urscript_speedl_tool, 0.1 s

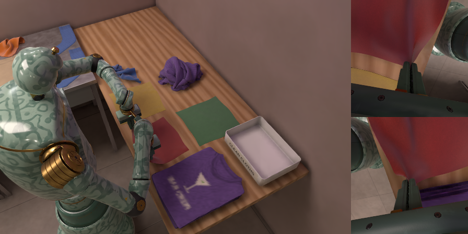R -156 1113 695, 2 100 0, 88 -1 47, 2. L -258 1113 883, 0 100 0, -88 0 -47, 2. Base. Camera 1984, -3 77 64, 100 3 0

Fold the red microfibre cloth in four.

speedl(in_tool([0.002, 0.029, -0.075, 0.00, 0.00, 0.00]), a=5) # right
rq_move(255) # right
speedl(in_tool([0.001, -0.029, -0.076, 0.00, 0.00, 0.00]), a=5) # left
rq_move(255) # left
set_base([0.000, 0.000, 0.00])
